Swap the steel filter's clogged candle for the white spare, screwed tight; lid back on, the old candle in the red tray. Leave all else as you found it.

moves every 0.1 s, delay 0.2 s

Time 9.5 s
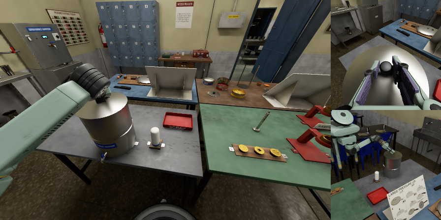C537 R424566362456558568584500555031e412565246

R500490500
R497480501
R486472503500501500500
R473472506500502500500
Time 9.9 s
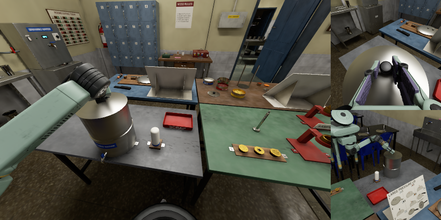C537 R424565361456558568584500555030e412564246

R459481509500504500500
R452492511501505500500
R448499512501505500500
R447500512501505501500
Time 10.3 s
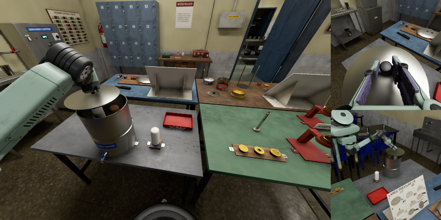C537 R414555364458559569586500552030e413561247

R447500512501505501500
R446499511501505501500
R447499511501505500500
R448500511501505501500
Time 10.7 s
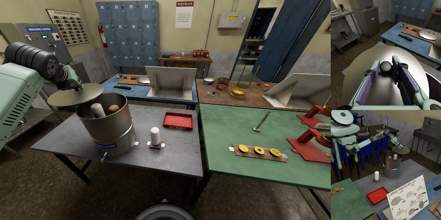C537 R392554369464559572589500545030e412567248

R448502512501505501500
R448507512501504501500
R458521510501503501500
R469536507501502501500
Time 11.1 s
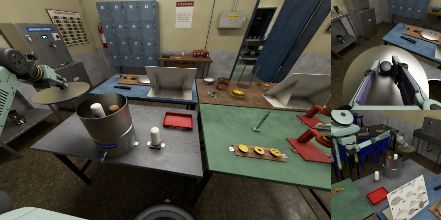C537 R369555374470559575593500537030e412568256

R483548504
R494553502500501500500
R500554500
R500554499
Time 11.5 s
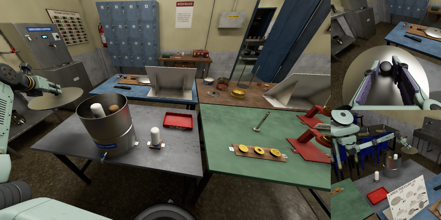C537 R356568377472558577594500534030e412575260

R501555500
R500554500e503536492
R501555500
R501555500
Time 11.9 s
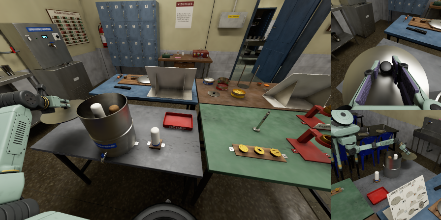C537 R355591377473558577594500533030e411589255

R500554499
R500553499
R501550500
R501544500
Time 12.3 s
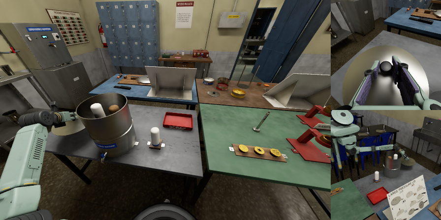C537 R356614377473558577594500533030e413603253

R500535499
R499523499
R500517499
R501513500500500500523
